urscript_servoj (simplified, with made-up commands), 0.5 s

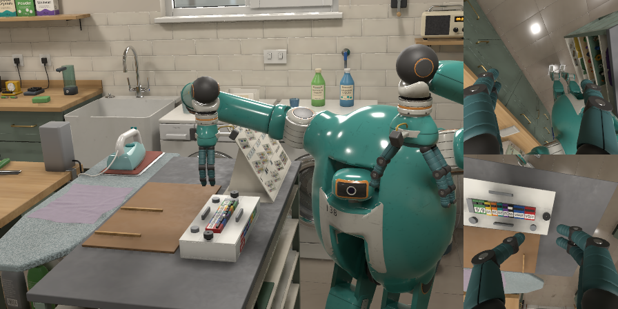R joints 89 86 -51 117 111 -105 16, 367 -291 1126, 1 -1 -100, 76 64 0, 51, tips 0 -35 145, 12 33 147, -12 33 147. L joints 118 81 -73 92 -63 113 -46, 409 305 1241, 0 0 -100, 0 -100 0, 126, tips 0 75 145, 12 -74 147, -12 -74 147. Torso joints 481. Base. Camera 1362 771 1647, -68 -67 -30, -69 72 -5
right: servoj([1.5520, 1.4978, -0.8827, 2.0349, 1.9440, -1.8320, 0.2783])
right: rq_move(153)
right: set_thumb([0.000, -0.035, 0.145])
right: set_index([0.012, 0.033, 0.147])
right: set_middle([-0.012, 0.033, 0.147])
left: servoj([2.0644, 1.4077, -1.2666, 1.6083, -1.0980, 1.9792, -0.8060])
left: rq_move(0)
left: set_thumb([0.000, 0.075, 0.145])
left: set_index([0.012, -0.074, 0.147])
left: set_middle([-0.012, -0.074, 0.147])
set_torso([0.481])
set_base([0.000, 0.000, 0.0000])

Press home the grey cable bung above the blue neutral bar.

right: servoj([1.5613, 1.4894, -0.8796, 2.0415, 1.9565, -1.8373, 0.2993])
